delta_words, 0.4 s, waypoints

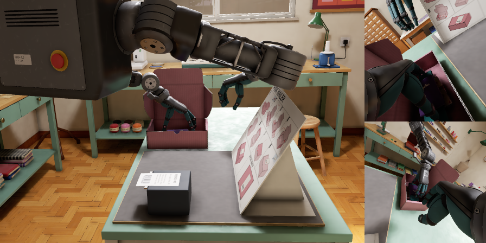R 165 368 1332, -15 98 10, -83 -18 53, 29, tips 15 25 125, 21 69 125, 4 69 125, -12 70 122. L -31 483 1401, 0 100 0, -100 0 -5, 96, tips 15 13 123, 21 -106 124, 4 -107 125, -13 -108 121. Base. Camera 1362, -1 31 95, 100 3 0

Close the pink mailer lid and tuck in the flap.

R right 0 tipaway 0 open 1t500500500i500500500m500500500r500500500 L left 8 up 66 near 11 tipaway 1 ccw 7 tipright 1t500520487i500477483m500477483r500479485 B500500500
